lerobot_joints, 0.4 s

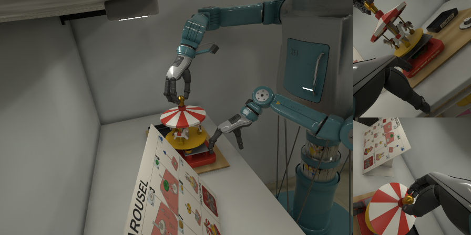R joints 98 24 -94 90 67 -59 45, 563 -30 1043, 0 -1 -100, 87 49 -1, 30, tips 16 25 124, 24 69 125, 6 69 125. L joints 16 7 -50 107 -23 -79 51, 430 23 838, 16 0 -99, -99 0 -16, 96, tips 15 12 123, 23 -106 124, 6 -106 126. Torso joints 346. Base. Camera 700 712 1338, -14 -89 -44, -97 21 -13
{"right_j1.pos": 97.6, "right_j2.pos": 23.8, "right_j3.pos": -94.1, "right_j4.pos": 90.2, "right_j5.pos": 66.8, "right_j6.pos": -58.7, "right_j7.pos": 44.7, "right_grip.pos": 31, "right_thumb_x.pos": 15.9, "right_thumb_y.pos": 24.5, "right_thumb_z.pos": 124.3, "right_index_x.pos": 24.2, "right_index_y.pos": 69.4, "right_index_z.pos": 125.3, "right_middle_x.pos": 6.1, "right_middle_y.pos": 69.2, "right_middle_z.pos": 124.8, "left_j1.pos": 16.3, "left_j2.pos": 6.8, "left_j3.pos": -50.1, "left_j4.pos": 107.3, "left_j5.pos": -22.6, "left_j6.pos": -79.3, "left_j7.pos": 50.7, "left_grip.pos": 100, "left_thumb_x.pos": 15.1, "left_thumb_y.pos": 12.0, "left_thumb_z.pos": 123.1, "left_index_x.pos": 23.3, "left_index_y.pos": -105.5, "left_index_z.pos": 124.3, "left_middle_x.pos": 6.5, "left_middle_y.pos": -106.1, "left_middle_z.pos": 125.6, "t1.pos": 345.6, "forward.pos": 0.0, "left.pos": 0.0, "turn_left.pos": 0.0}

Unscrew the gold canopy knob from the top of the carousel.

{"right_j1.pos": 98.5, "right_j2.pos": 9.7, "right_j3.pos": -95.3, "right_j4.pos": 83.6, "right_j5.pos": 56.8, "right_j6.pos": -89.5, "right_j7.pos": 96.3, "right_grip.pos": 32, "right_thumb_x.pos": 15.0, "right_thumb_y.pos": 23.8, "right_thumb_z.pos": 124.3, "right_index_x.pos": 24.1, "right_index_y.pos": 69.6, "right_index_z.pos": 125.3, "right_middle_x.pos": 6.1, "right_middle_y.pos": 69.9, "right_middle_z.pos": 124.8, "left_j1.pos": 16.3, "left_j2.pos": 6.7, "left_j3.pos": -49.9, "left_j4.pos": 106.9, "left_j5.pos": -21.9, "left_j6.pos": -79.4, "left_j7.pos": 50.5, "left_grip.pos": 100, "left_thumb_x.pos": 15.1, "left_thumb_y.pos": 12.0, "left_thumb_z.pos": 123.1, "left_index_x.pos": 22.7, "left_index_y.pos": -105.7, "left_index_z.pos": 124.2, "left_middle_x.pos": 7.1, "left_middle_y.pos": -101.7, "left_middle_z.pos": 126.7, "t1.pos": 346.0, "forward.pos": -0.1, "left.pos": -0.1, "turn_left.pos": 0.0}
